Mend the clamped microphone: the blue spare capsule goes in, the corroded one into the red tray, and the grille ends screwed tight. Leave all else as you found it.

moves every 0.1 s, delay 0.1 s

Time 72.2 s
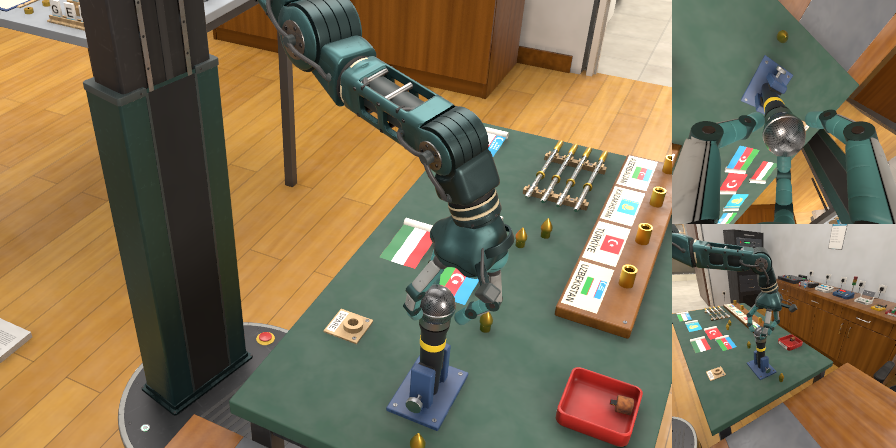C535 R530671445473596509410471532059t500463652i533519653m467519652e491598497

R500500502500442500500
R499500502500442500500
R499500502500442500500t500501500
R498500501501443500500
R498500501501442500500
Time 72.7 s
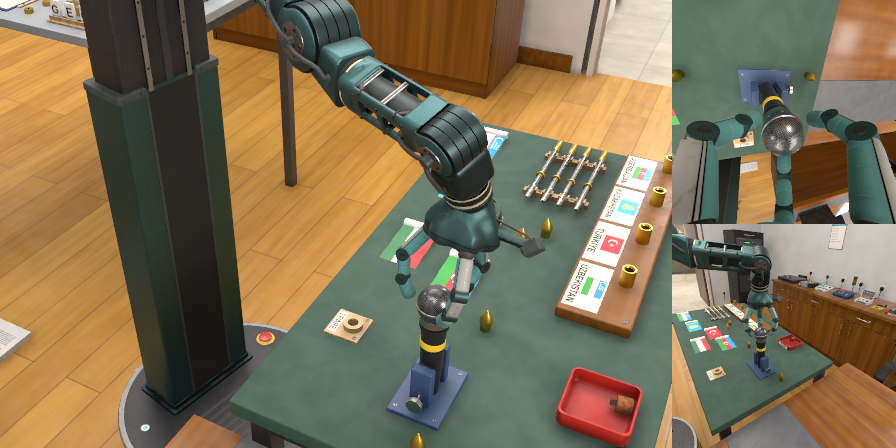C535 R530671445478596481428471437061t500461652i534519653m466520652e491599498

R498499501500443500500
R498500501500443500500
R498500500500443500500
R499499499500442500500
R499500500500442501500
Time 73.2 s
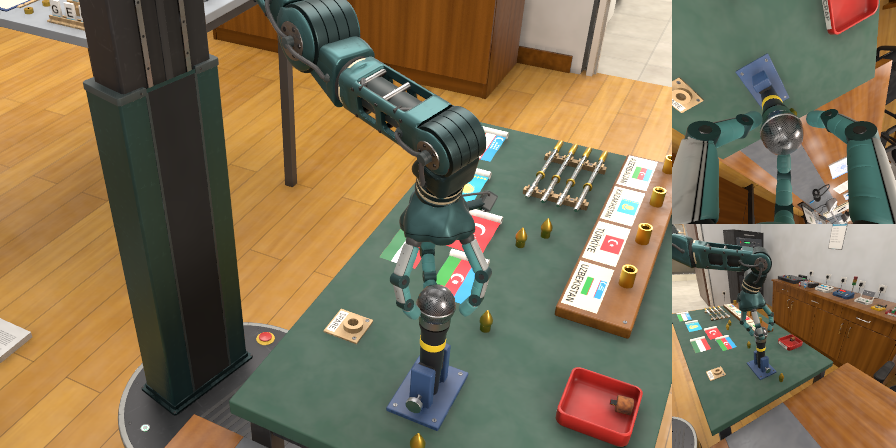C535 R529671445506596471519471406061t500462652i534519653m466520652e491598497

R499500500500442501500
R499500499501442501500
R499500498500442500500
R500499498500443500500
R500500499500443500500
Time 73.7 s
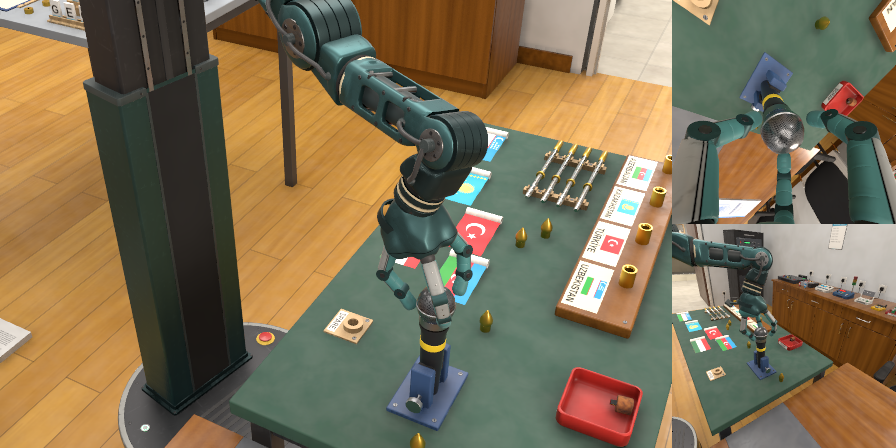C535 R529671445528596491591471471061t500462652i534519653m466519652e491597497

R501500499500442500500
R501501499500442500500
R501500499499442501500
R501500499499443500500
R502500499500442500500
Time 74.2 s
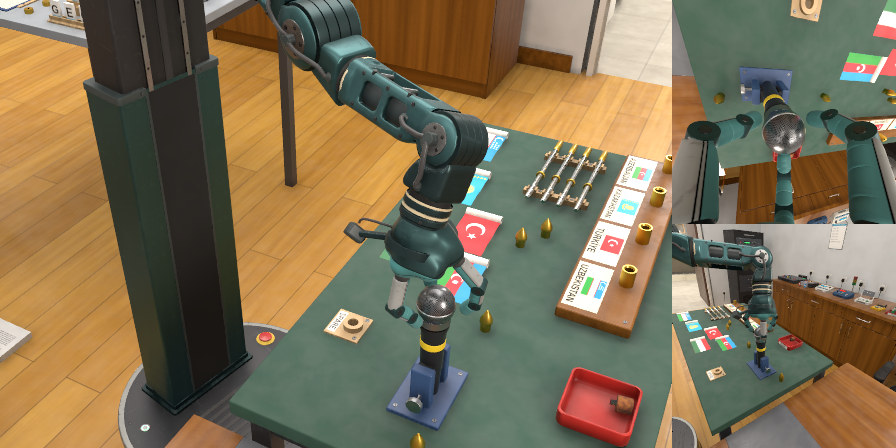C535 R529671445521596519570472566061t500462652i534519653m466519652e491598497

R502500499500443500500
R502500499500443500500
R502500500500444500500
R502500500499452500500
R501500500499464499500
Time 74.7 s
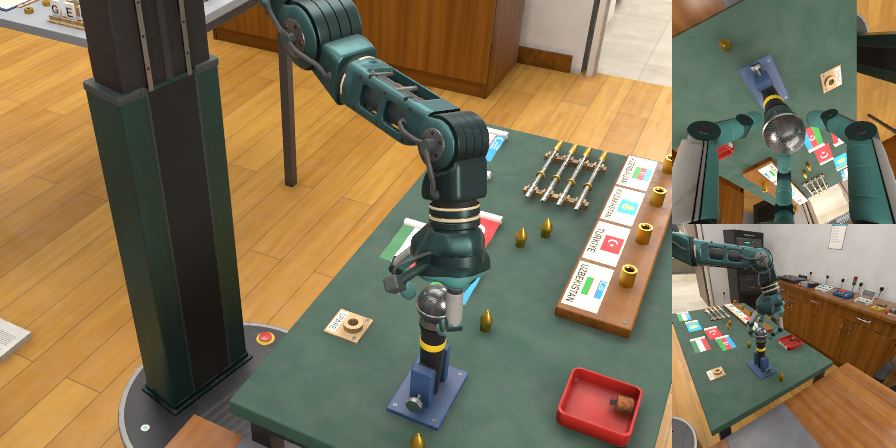C535 R530671445491596527472471592061t500462652i534519653m466519652e491598497

R500500500500479499500
R499500499500492500500
hold
R500500500
Rt500502500i498499500
R500500501500501500500t500505500i495497500m504498501
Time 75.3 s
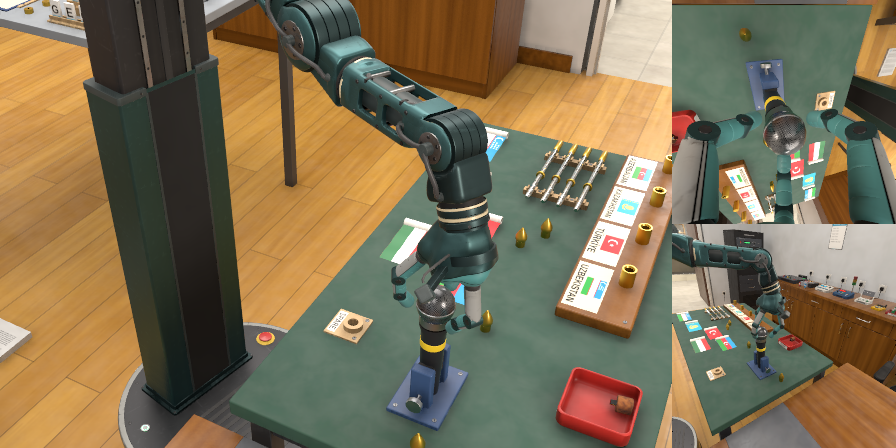C535 R530671444487596525456472585061t500462652i534519653m466519652e491598497

R499500502500502500500t500505500
R499500501500503500500t500505500i495497500m504498500
R499500500500503500500t500505500i495497500m505497500
R500500500500503500500t500500499m505497500
R500500500500504500500t500499500i500500499
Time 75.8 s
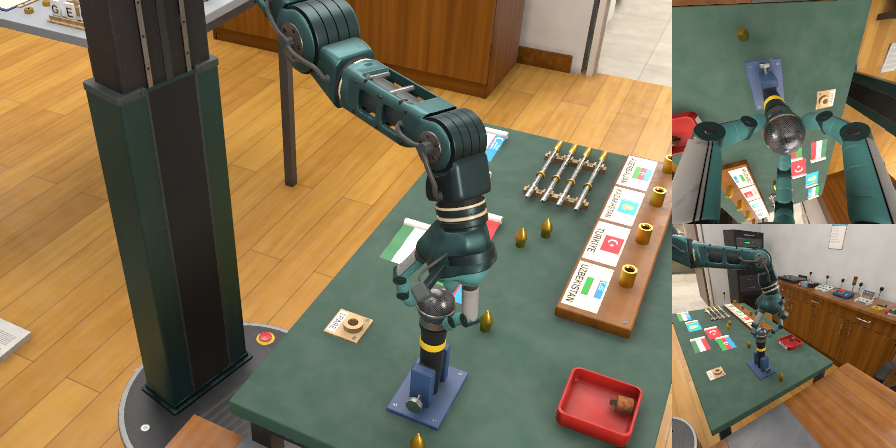C535 R530671445488596525459472587050t500467653i528516653m471517653e491599498

R499500501500514500500t500503499i497498499m502499499
R499500500500526500500t500510498i489493496m510494496
R498501500500539500500t500517495i481489493m517490493
R498501500501550500500t500519493i478487490m521488490
R498501501501556500500
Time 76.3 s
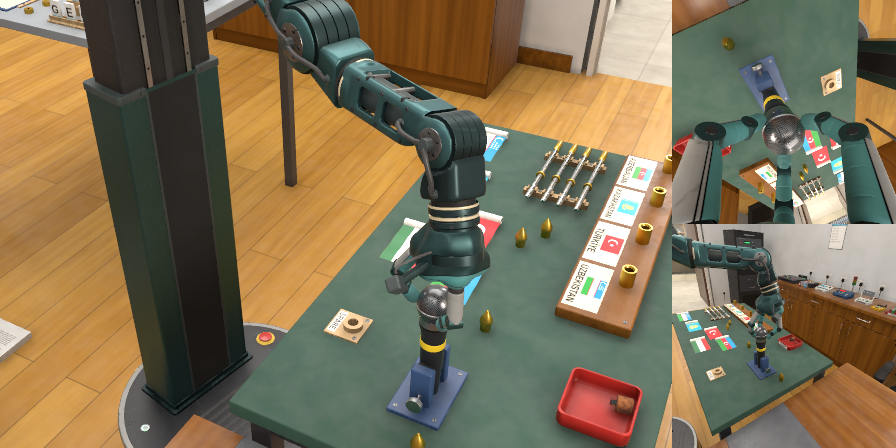C535 R529671445498596528492472596046t500468653i527515652m474515652e490599498

R498501502500557500500
R498501502500557501500
R499501503500557501500
R500500503500557500500
R500501503501557499500
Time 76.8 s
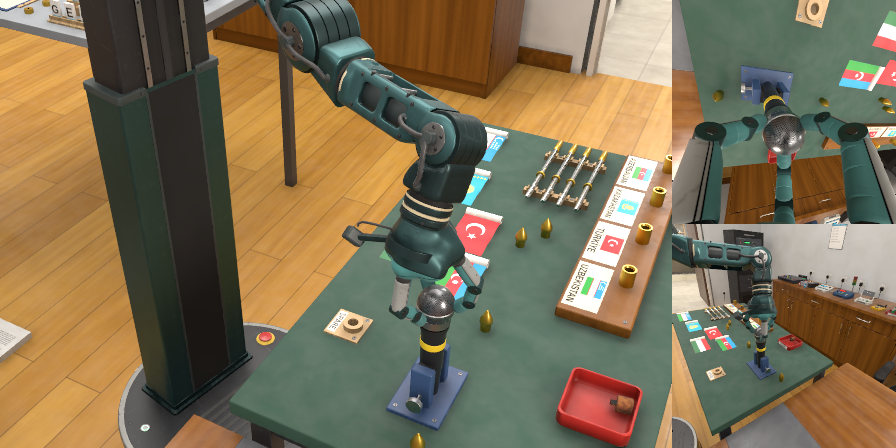C535 R529671445523596516578472555045t500469652i526515652m474515652e491599498

R500501503501557499500
R501500503501557500500
R502501503500557500500
R502501502500557500500
R503500502500557499500
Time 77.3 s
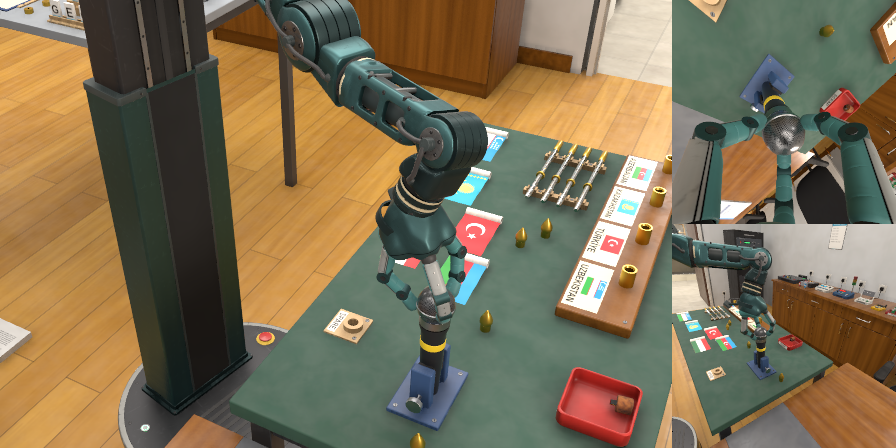C535 R529671445525596487587472460045t500469652i526515652m474515652e491599498

R503501501500557499500
R503501501500557499500
R503500500500557499500
R503501499500557499500
R503501499500557500500
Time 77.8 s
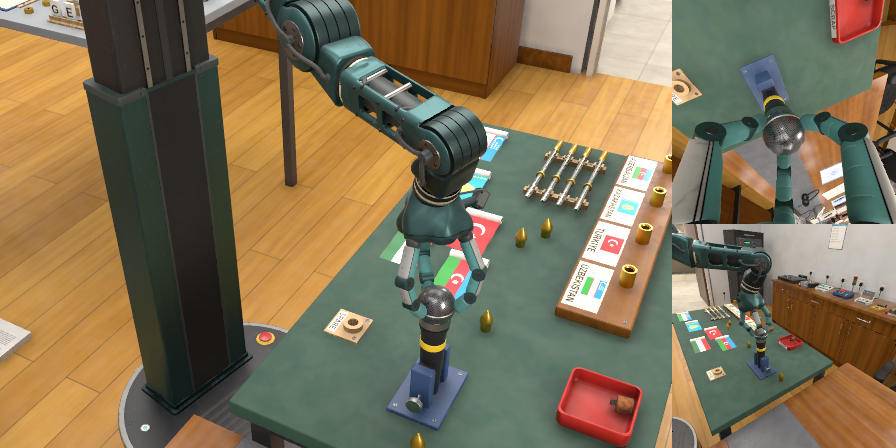C535 R529671446502596471509471405045t500469652i526515652m474515652e491598497

R503500499500557500500
R502501498500557499500
R502501498499557499500
R501501498499557500500
R501501497500557500500
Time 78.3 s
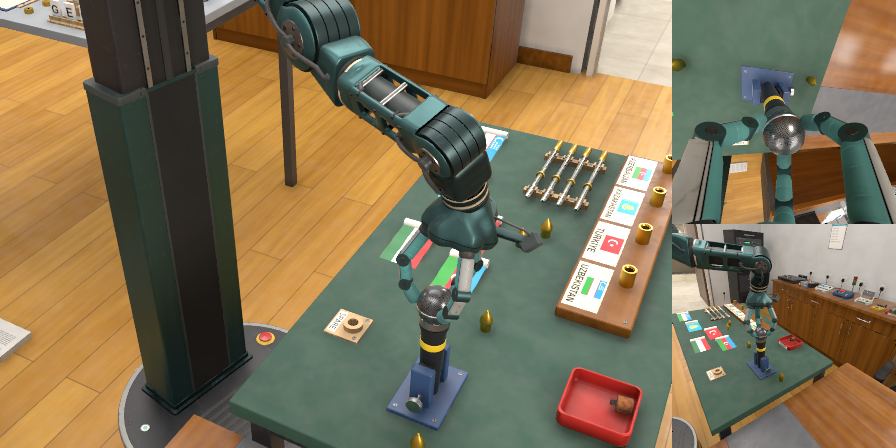C535 R530671445477596484421472445045t500469652i526515652m474515652e491598497

R500501497500557500500
R500501497499557500500
R499501498499556500500
R499500498500547500500
R500501499500536500500i479489491m519489492
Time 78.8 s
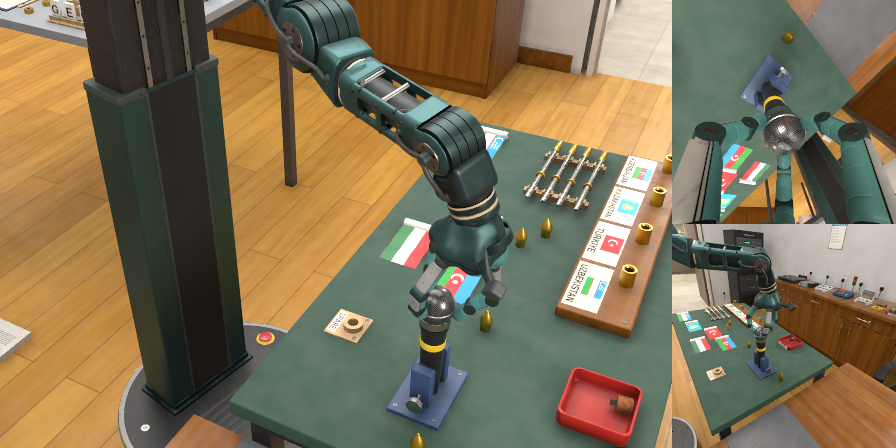C535 R530671445475596512413472540045t500469652i526515652m474515652e490599498

R500501499500521501500
hold
hold
R500500500500499500500t500515495i482490493m517490493
R500500500500498500500t500506498i492496497m507496497
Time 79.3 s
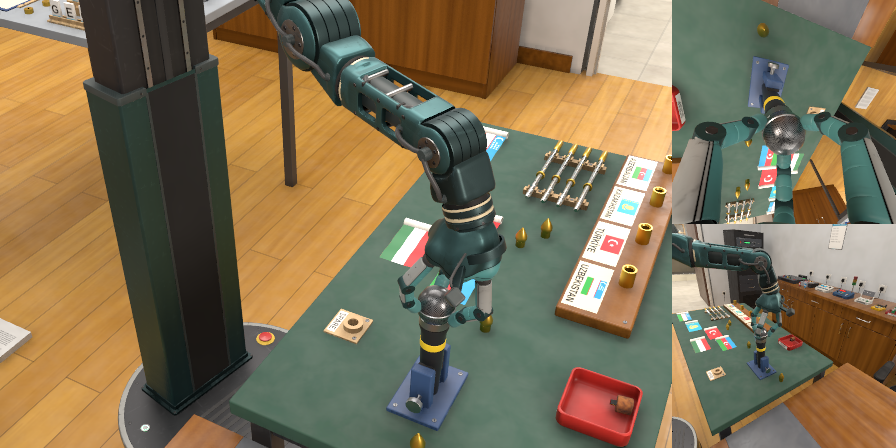C535 R530671445480596520432472567045t500469652i526515652m474515652e491599497

R500500500500497500500t500499500i501500500m499500500
R500500500500495500500t500499500
R500500501500486500500t500499500i501501500m499501500
R501500501500475500500t500498500i501501500m498501500
R501500502500461500500t500496500i504502500m496502500
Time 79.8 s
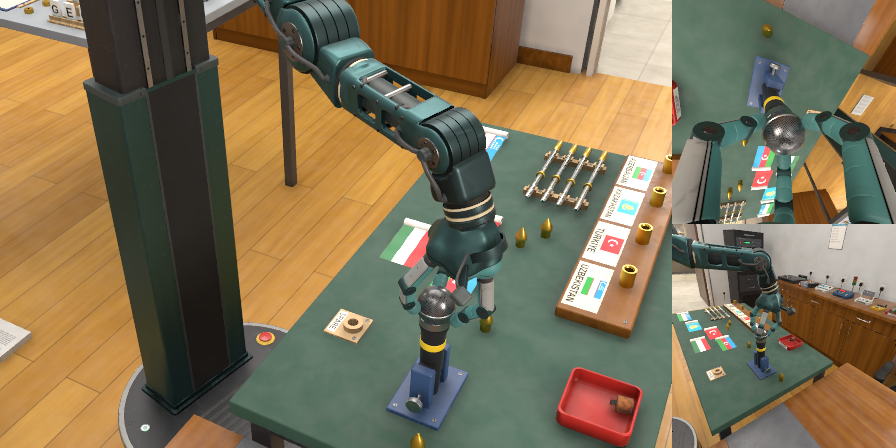C535 R530671445478596517425472560049t500466652i528516652m472516652e490599498

R500500502500449500500t500495500i505503500m495503500
R500500502500443500500
R500500502500442500500t500499500
R500500502500443500500
R499500502500442500500
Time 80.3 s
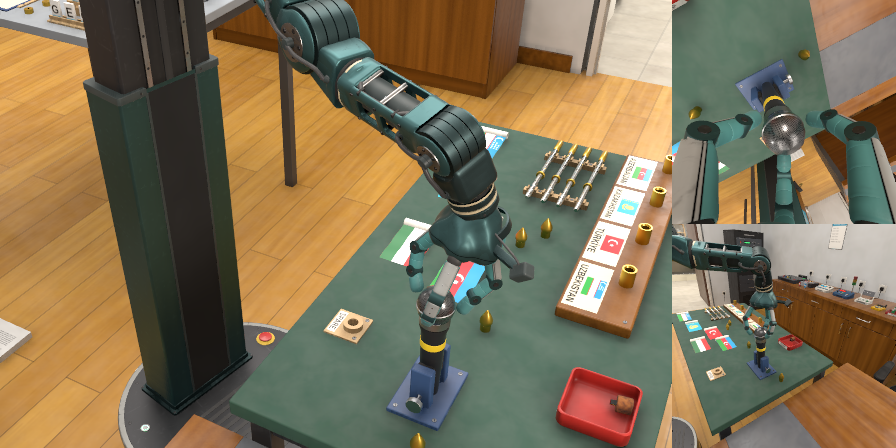C535 R530671445472596493407471478060t500461652i533519653m467519652e490599498

R498500501501442501500
R498500501501443501500
R498499501500443500500
R498500501500442500500
R498500500500442500500
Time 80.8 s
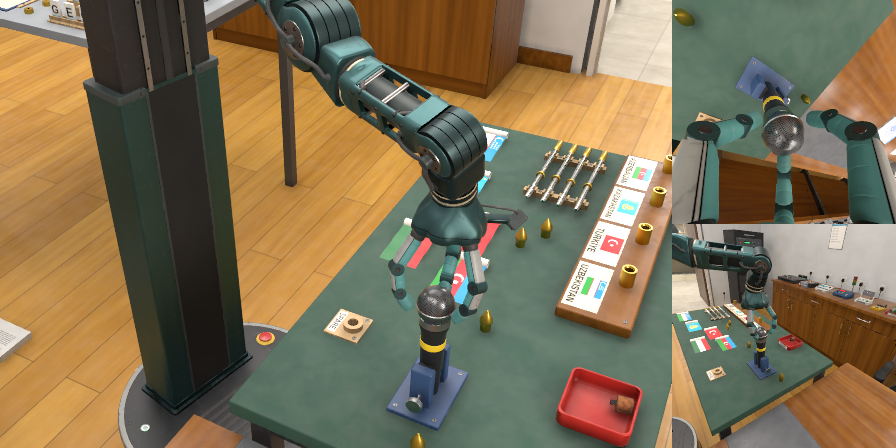C535 R529671445492596472473471408061t500462652i534519653m467519652e491599497

R499499499500443500500
R498500499500443500500
R499500499500443501500
R499500499500443501500
R500499499500443500500
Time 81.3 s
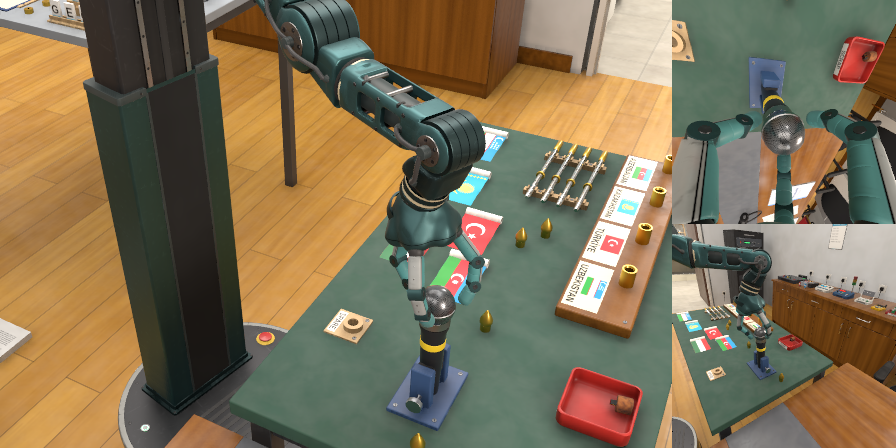C535 R529671445520596479567471432061t500462652i534519653m467519652e491599497

R500500499500442500500
R500500499500442501500
R500500499500442501500
R501500498500442500500
R501500498500443500500
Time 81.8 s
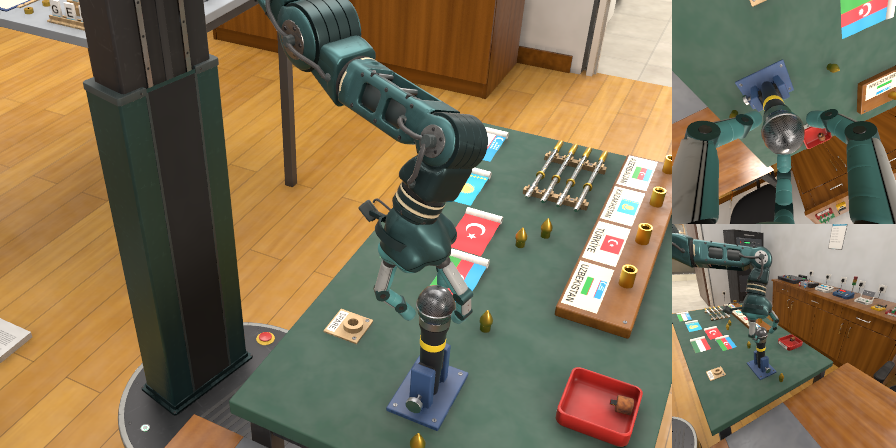C535 R529671445528596508592471525061t500462652i534519653m467519652e491598497

R502500499500443500500
R502500500500442500500
R502500500499442500500
R502501500499443500500
R502501500500445500500
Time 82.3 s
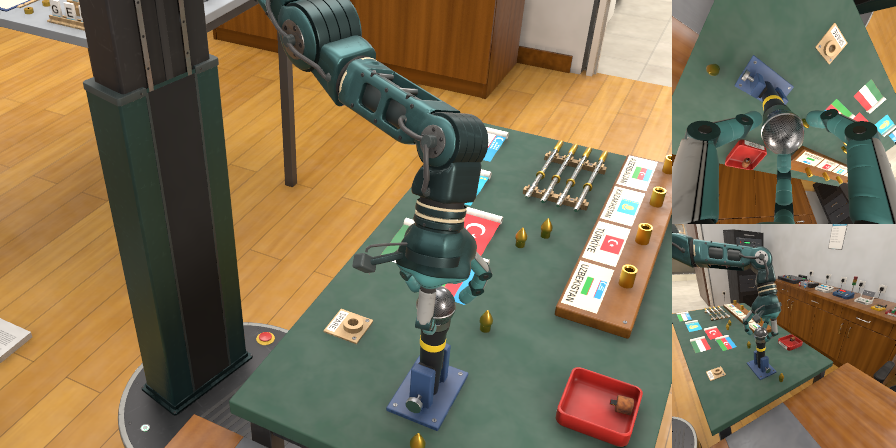C535 R529671445507596528523471593061t500462652i534519653m467519652e491598497

R502500499500455500500
R501499499500467499500
R500500500500482499500
hold
hold
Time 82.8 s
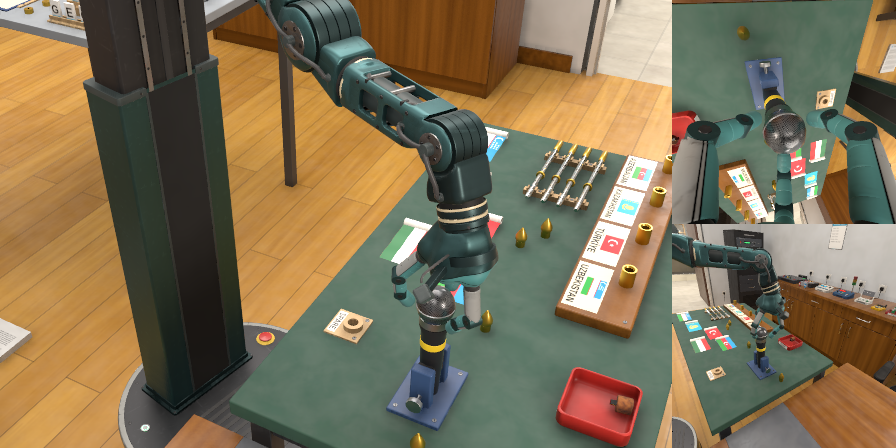C535 R530671445487596525456472585061t500462652i534519653m467519652e491598497

R500500500500500500500
R500500500
hold
Rt500503500i497499500m502499500
R499499500500501500500t500505500i496497500m504498500
R499499500500503500500t500505500
R500499500500503500500t500505500i496497500m504498500
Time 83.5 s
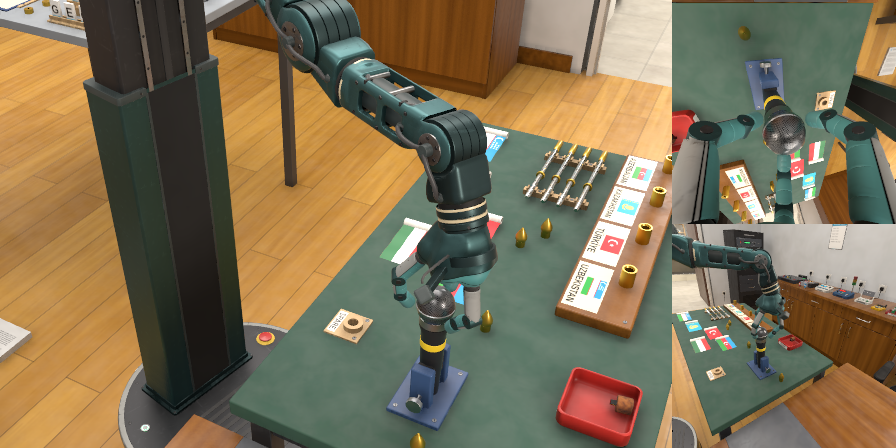C535 R530671445487596525456472585056t500464652i532518653m468518652e491599497

R500500500500503500500t500505500i496497500m504498500
R500500500500503500500t500499500i496497500m504498500
R499500500500505500500t500499500i499500500m504498500
R499500500500516500500t500504499i496498499m503498499
R499500500500529500500t500512497i488493496m511494496
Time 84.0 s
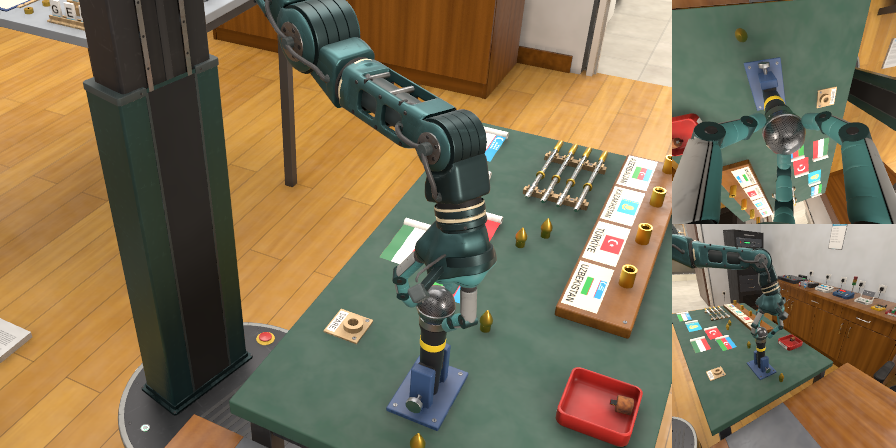C535 R529671445489596526462472588049t500466653i528516653m472516653e491599497

R498500500500542501500t500518494i481489492m518489492
R498501500500551501500t500519493i479488490m521488490
R498501501500556500500
R498500502500557500500
R499500502500557500500
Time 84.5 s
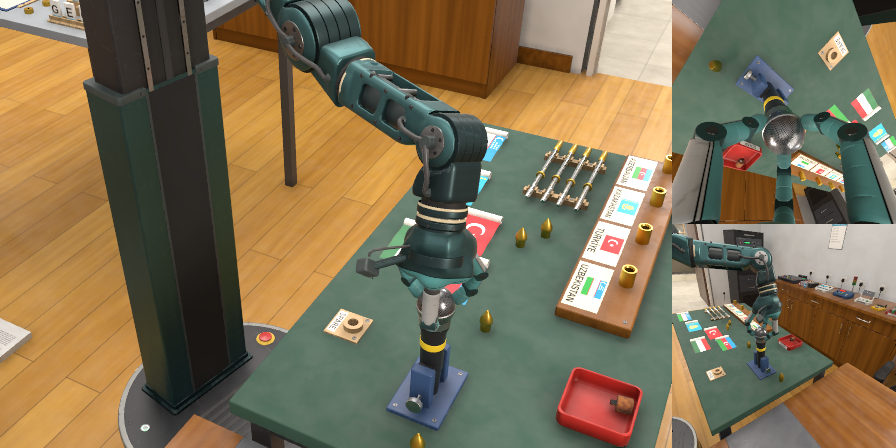C535 R529671445510596526535472589045t500469652i526515652m474515652e491599497

R499500502500557500500
R500500502500557500500
R500500502501557500500
R501500502501557500500
R501500502500557499500
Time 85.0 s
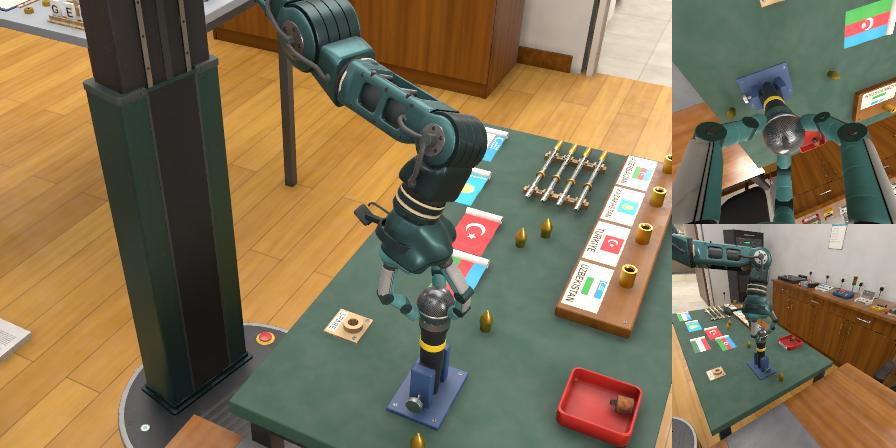C535 R529671445528596504595472515045t500469652i526515652m474515652e491598497

R502500502500557499500
R502500501500557499500
R503500501500557500500
R503500500500557500500
R503500500500556499500
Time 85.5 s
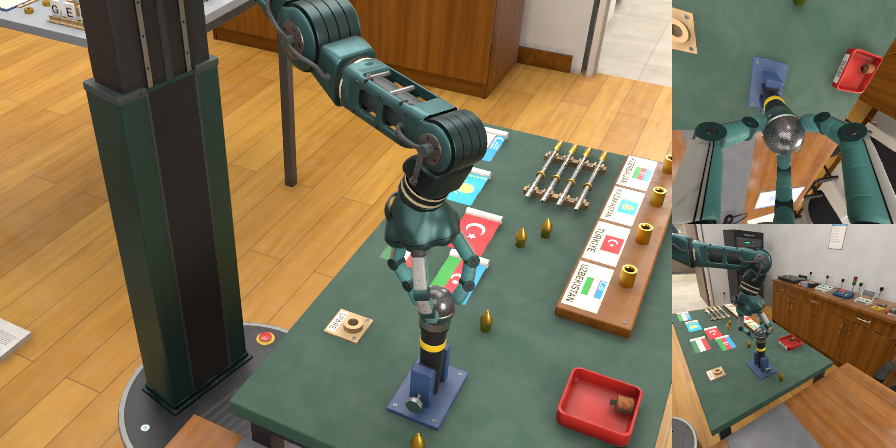C535 R529671446517596477560472425045t500469652i526515652m474515652e491598497

R503500499500557499500
R503500499500557499500
R502500498499557499500
R502500498499557499500
R502500497500557500500
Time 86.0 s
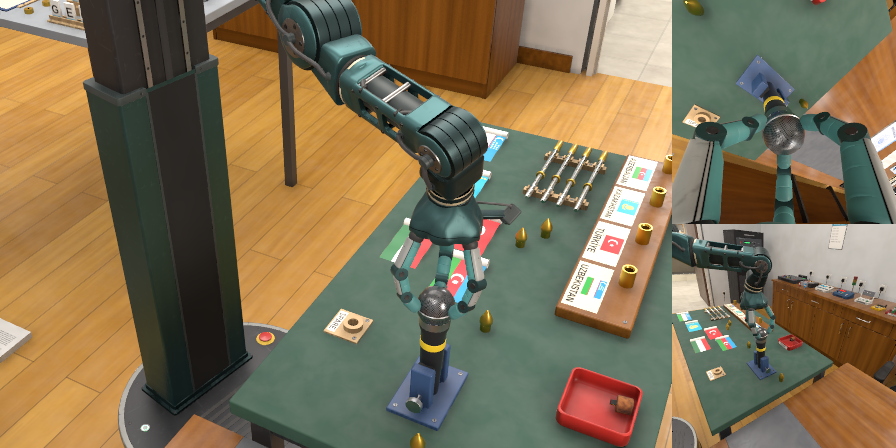C535 R529671446489596474466472410045t500469652i526515652m474515652e491598497

R501500497500557500500
R501501497499557500500
R500500497499557500500
R500500497499557500500
R499501497500557500500
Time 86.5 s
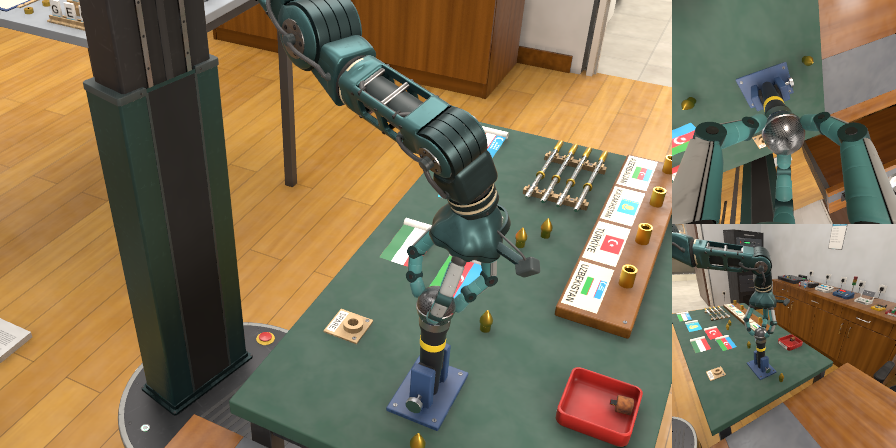C535 R530671445472596496405471485045t500469652i526515652m474515652e491598497

R499500498500555500500
R499500498499546500500i480490491m520489491
R499500499499533500500i480490491m520489491
R500500499500518500500i479490491m520489491
Ri479490491m520489491
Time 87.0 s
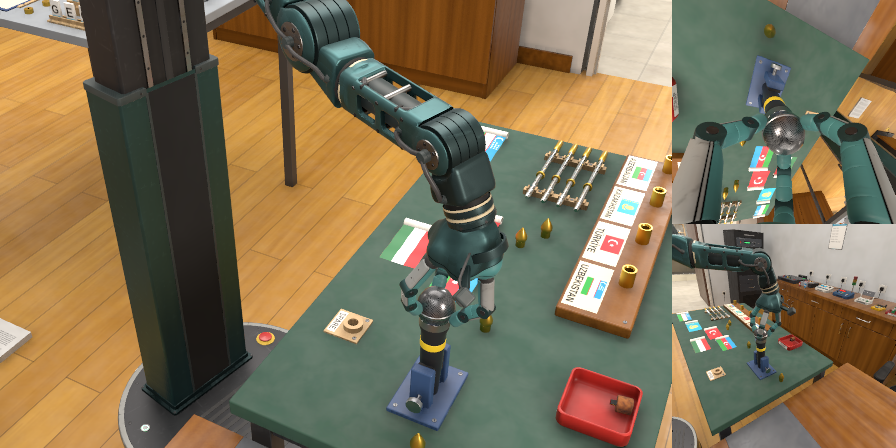C535 R530671445479596519428472563045t500469652i526515652m474515652e490599497

R500500500500501501500i479490491m520489491
Ri479490491m520489491
Ri479490491m520489491
Rt500513496i484492494m515492494
R500500500500498500500t500505498i494497498m505497498
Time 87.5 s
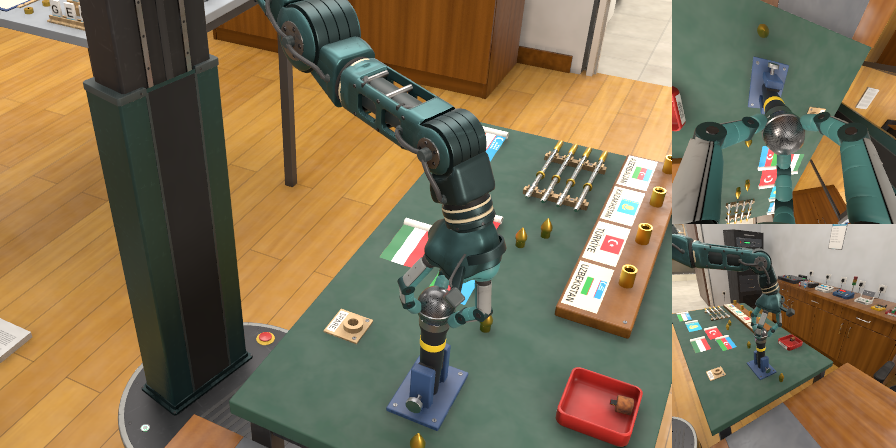C535 R530671445480596520432472567045t500469652i526515652m474515652e491599497

R500500500500497500500t500499500i501500500m499500500
R500500500500497500500t500499500
R500500500500496500500t500498500i501501500m499501500
R500500501500487500500t500498500i502501500m498501500
R501500501501476500500t500494500i505503500m495503500
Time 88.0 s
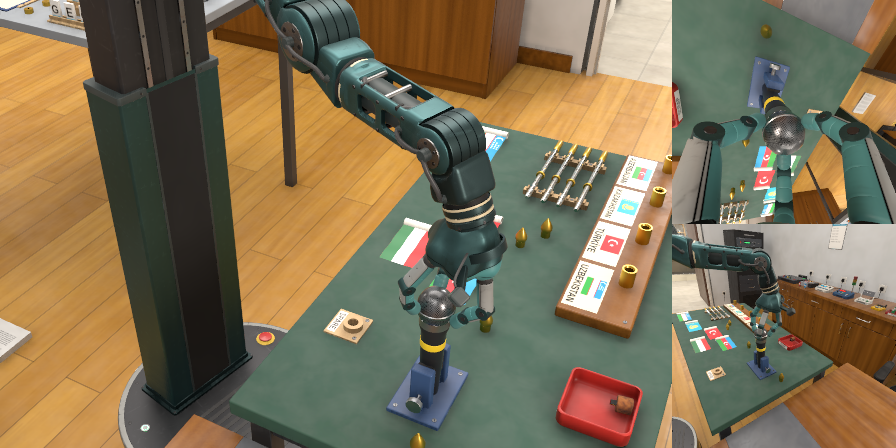C535 R530671445479596518427472563050t500466653i528516653m471517652e491599498

R501500502501462500500t500495500
R501499502500452500500t500497500
R500500503500448500500
R500500502500447500500
R499500501500447500500
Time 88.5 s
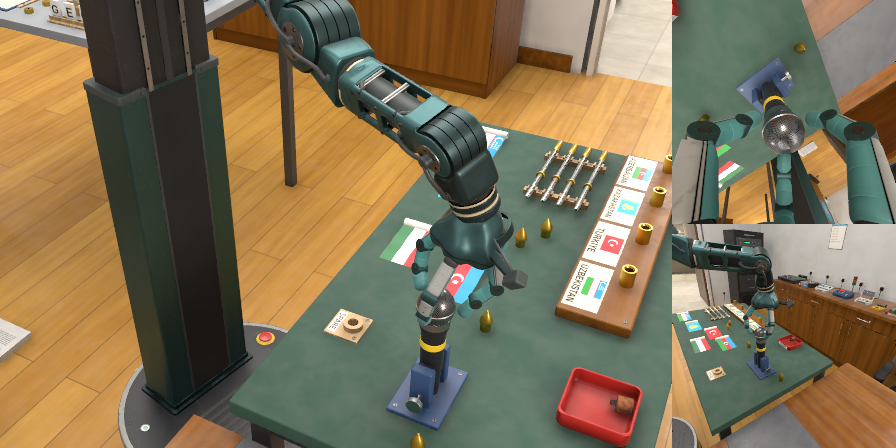C535 R530671445472596495406471484060t500461653i533519653m467519652e491598497

R499500501500448500500
R498500501500448500500
R498500502500447500500
R498500501500447500500
R498500501501447500500
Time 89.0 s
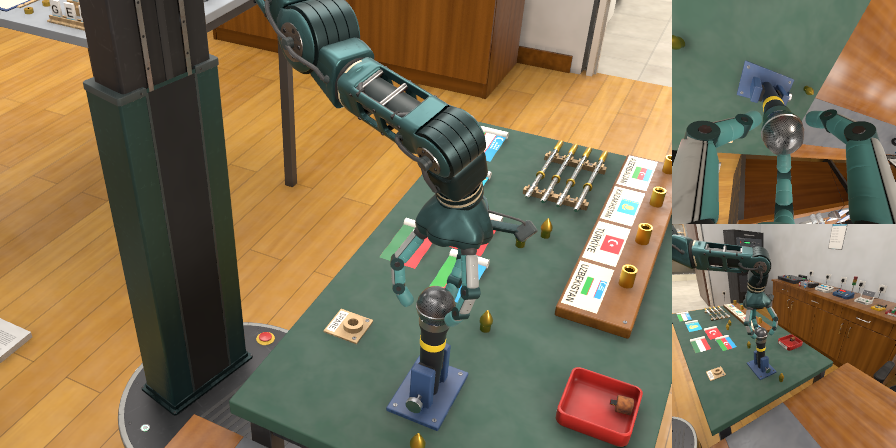C535 R529671445486596475452471417060t500461653i533519653m467519652e490599498

R498499500501448501500
R499500500500449501500
R499500500500458500500
R499500501500469500500
R500500500500482500500
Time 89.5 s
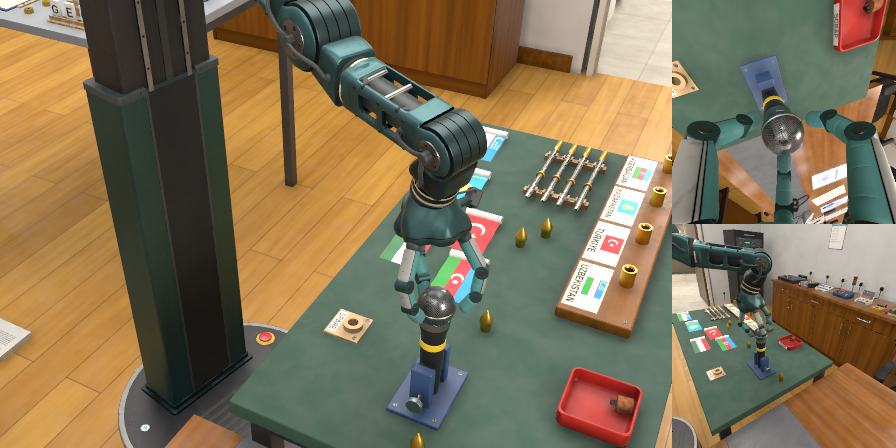C535 R529671445510596473532472410060t500461653i533519653m467519652e491598497

hold
hold
R500500500
Rt500503500i497498500m502499500
R500500500500501500500t500505500i495497500m504498500
R500500500500502500500t500505500
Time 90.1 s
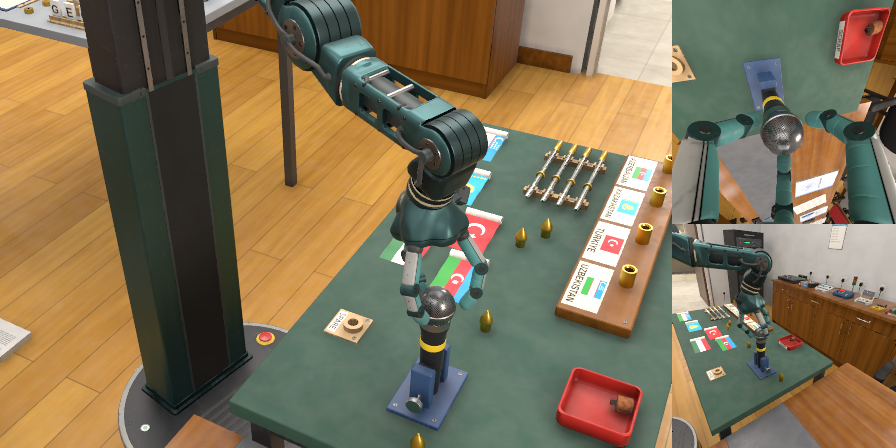C535 R529671445512596474541472413058t500463653i532518653m467519652e491598497

R500500500500503500500t500505500i495497500m504498500
R500500500500503500500t500501500i495497500m504498500
R500500500500503500500i495497500m504498500
R500500500500506500500t500499499i500500499m504498500
R501500500500516500500t500506498i493496497m505497498
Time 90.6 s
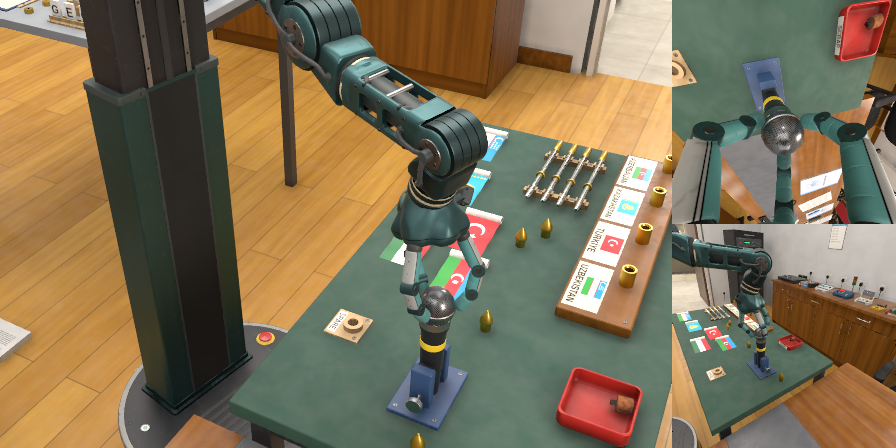C535 R529671445510596474535472411049t500465653i527515653m472516653e491598497

R501501500500525500500t500516495i482490492m516491493
R501500500500520500500t500524491i472484485m526485486
R500500500500511500500t500526490i470483484m528483485
R500500500500518500500t500525490
R501500500500529500500
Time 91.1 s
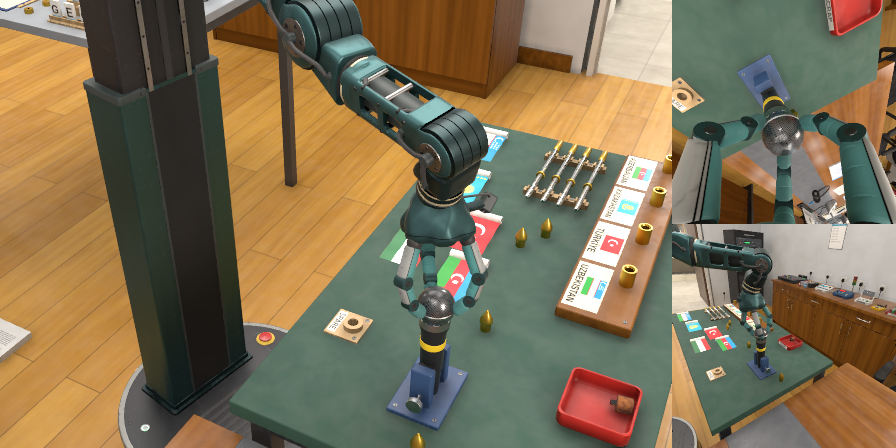C535 R529671445502596472507472404044t500468652i525514652m474515652e491597497

R501500500500531500500
R501500500500527499500
R501500500499524499500
R501500500499523500500
R501500500500523500500
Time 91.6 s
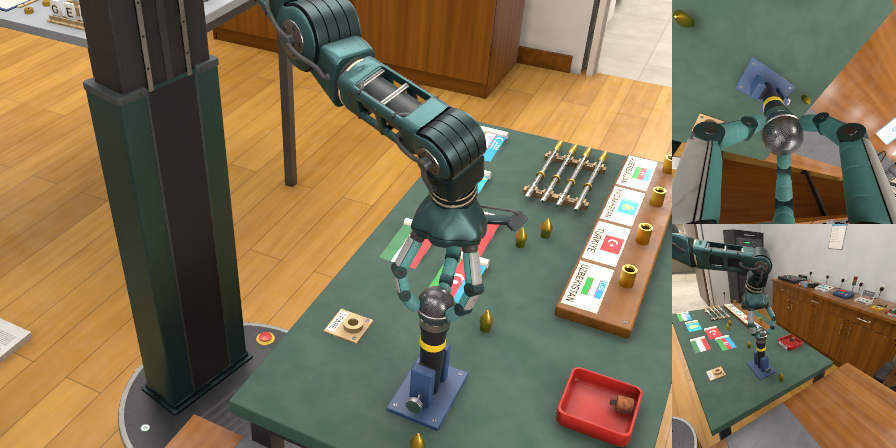C535 R529671445488596474459472413044t500468652i525514652m474515652e491598497

R501500500500523500500
R501500500500524500500
R501500500499524500500
R501500500499524500500
R501500499500524500500
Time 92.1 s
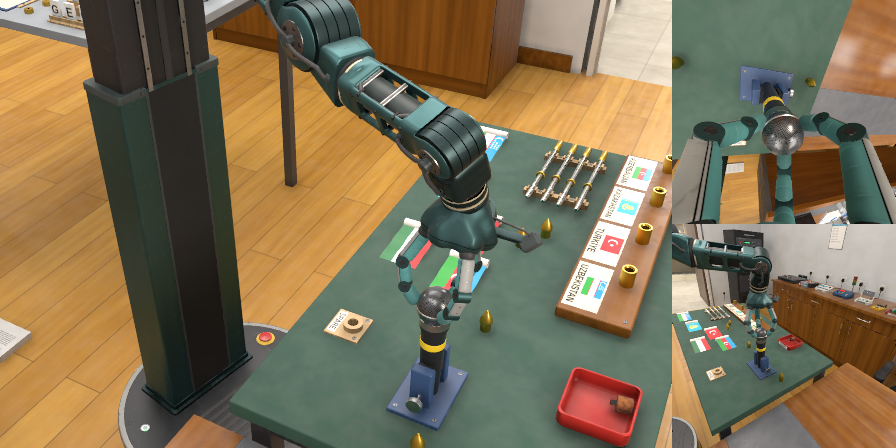C535 R529671445478596482427472438044t500468652i525514652m474515652e491598497

R501500499500524500500
R500500500500500500500
Rt500523491m529483484
hold
hold
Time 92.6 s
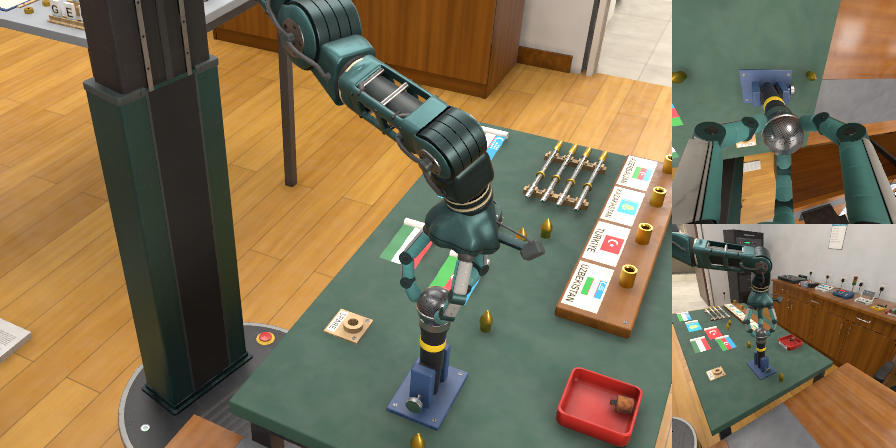C535 R530671445476596485420472447044t500469652i525514652m474515652e491597497

hold
R500501500500502500500
R500501500500510500500
R500502499499516500500
R500502499499513500500
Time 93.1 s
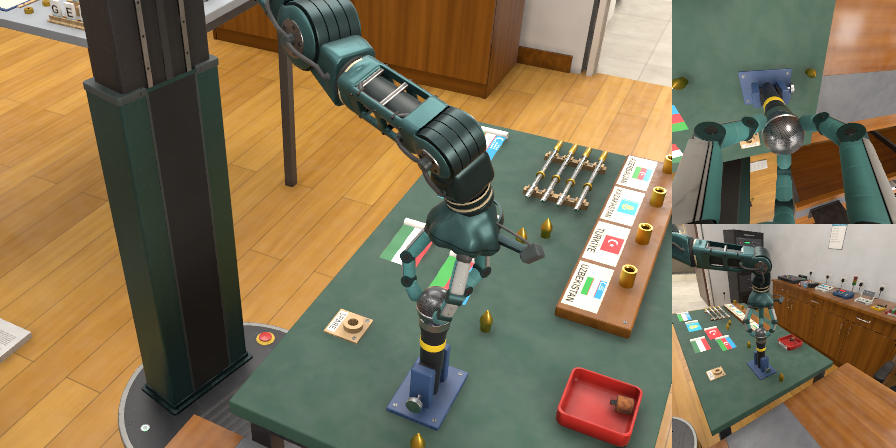C535 R530671445475596487416472454044t500469652i525514652m474515652e491598497

R500502500
hold
hold
R500501500t500518493i477487489m522487489
R500500500t500506498i492495497m508495497
R500498500t500499500i500500501m499500500
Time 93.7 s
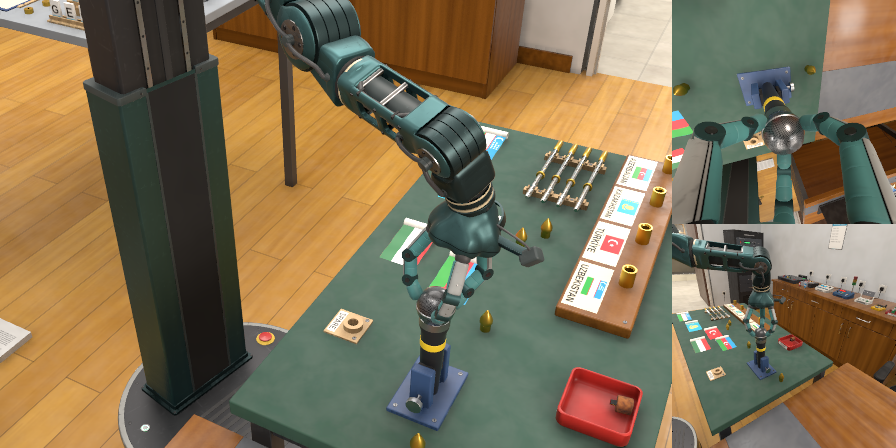C535 R530671445475596488414472458044t500468652i525515652m473515652e491598497

R500496500t500499500i501500500
R500488499t500499500i501501500m499501500
R500480499t500498500i501501499m498501500
R500476500498503498500t500495500i506503500m495503500
R499478501496504495500t500489500i511506500m490506500
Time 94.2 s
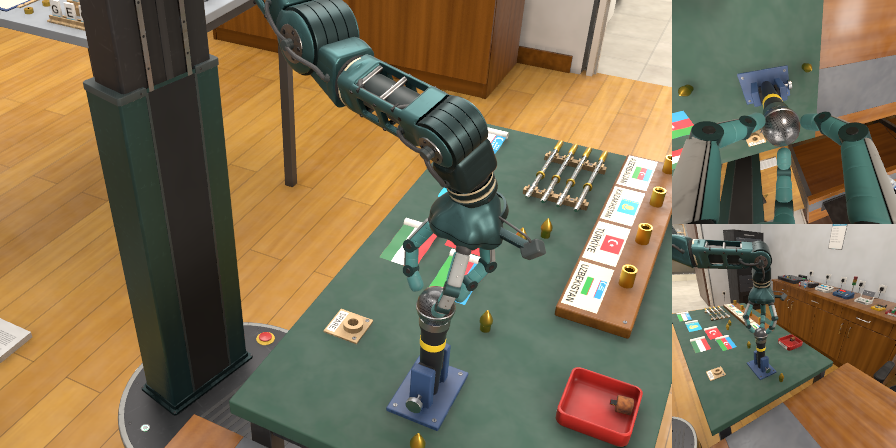C535 R530666445474596488412472461049t500466652i527516652m472516652e490600498

R497482502493505490500t500485500i515508500m487508500
R496486504490506485500t500482500i516509500m484509500
R495489506488508482500t500489500i512507500
R494489507485510476500t500494500
R492488509484512470500
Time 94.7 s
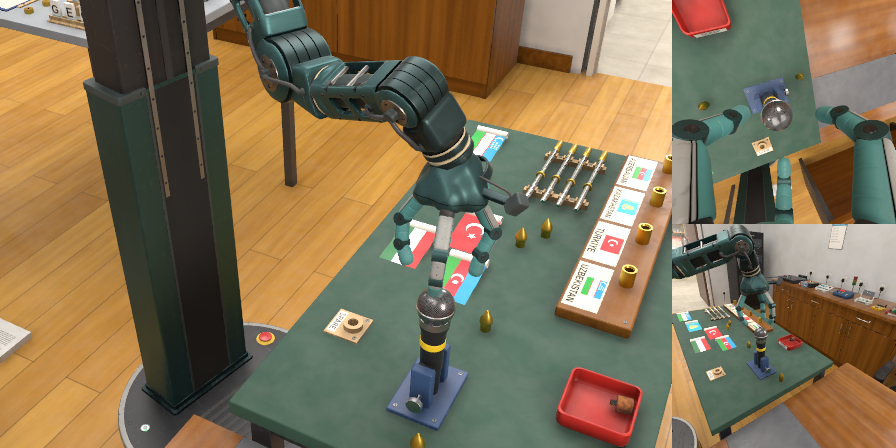C535 R529657446493597476404487474090t500446652i545526653m454526653e480616508

R491488510484512467500
R491488510486511468500
R492489508489509474500
R494491505492507481500
R498496502496504489500
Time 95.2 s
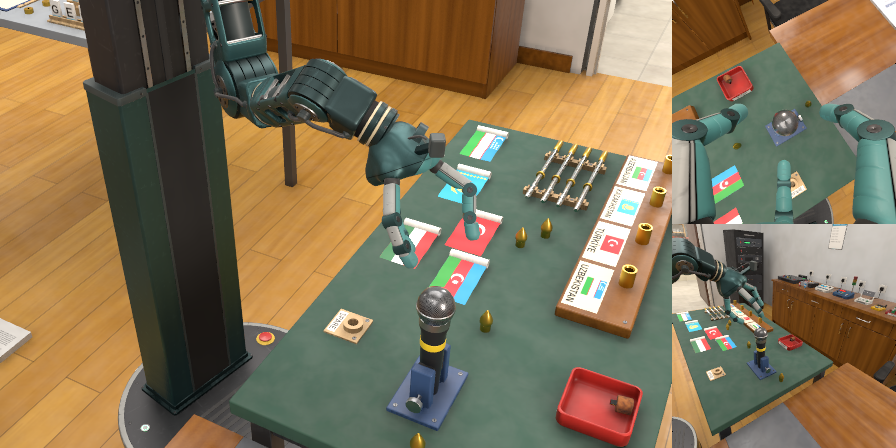C535 R526651451534580450406534491095t500444652i548528652m452528652e460634532

hold
hold
hold
hold
hold
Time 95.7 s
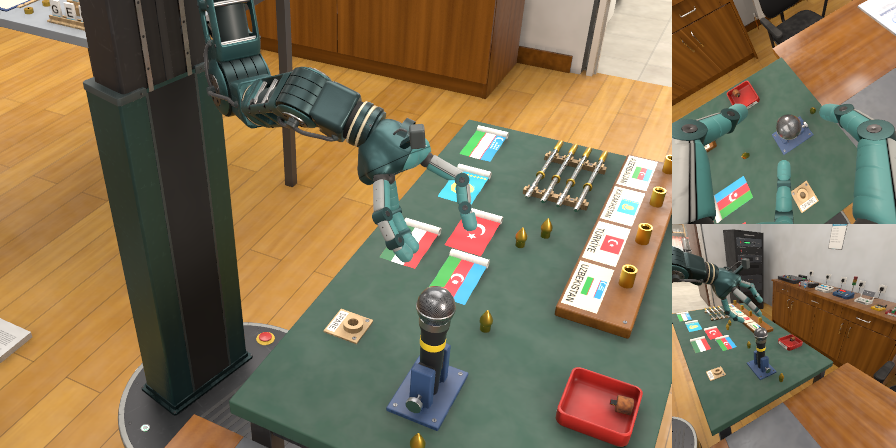C535 R525649451540574446410543493095t500444652i548528652m452528652e458635536

hold
R500500500
hold
hold
hold
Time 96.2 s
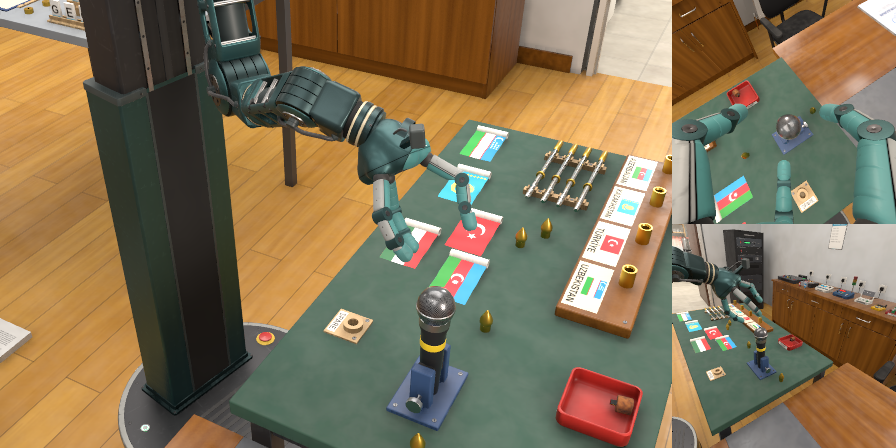C535 R525649451540574446410543493095t500444652i548528652m452528652e458635536

hold
hold
hold
hold
hold
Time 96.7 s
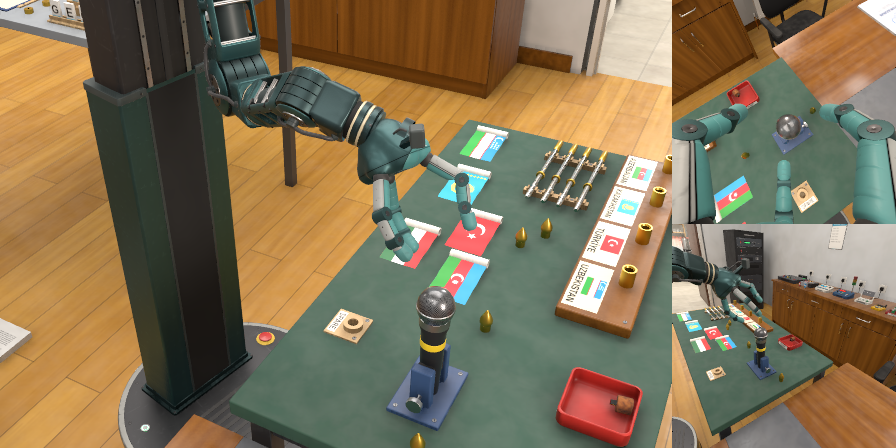C535 R525649451540574446410543493095t500444652i548528652m452528652e458635536

done
